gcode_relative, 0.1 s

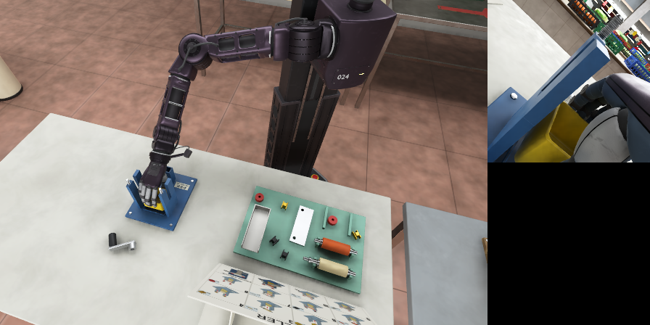R 247 -655 63, 23 -14 -96, 83 -49 27, 53, tips 13 6 105, 18 72 105, 4 72 106, -10 73 102, -23 69 91. Base. Camera 753 -529 860, -58 17 -80, 25 97 3

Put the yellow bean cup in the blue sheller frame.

G91 G1 X0.2 Y1.3 Z-1.2 A0.8 B0.3 C0.5 S38.2
